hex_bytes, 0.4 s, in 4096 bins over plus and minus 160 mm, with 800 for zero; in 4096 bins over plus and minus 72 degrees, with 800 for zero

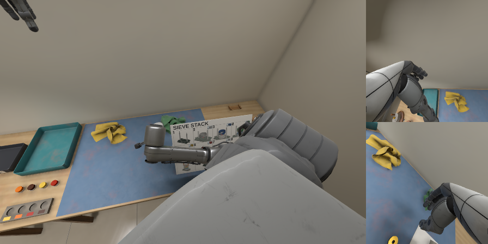R -124 642 389, 14 99 4, -29 0 96, 34, tips 14 26 134, 25 76 135, 7 76 135, -12 76 132. L -393 112 427, 0 100 0, 69 0 -73, 104, tips 9 10 133, 25 -112 135, 6 -113 135, -11 -113 131. Base. Head -43 52. Camera 782, 0 79 62, 100 0 0

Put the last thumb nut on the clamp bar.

89D57FB267ED7FD7AEAC18008008008008008008008008008008008007F9800800800800800000800800800800800800800800800800800800800800800800800
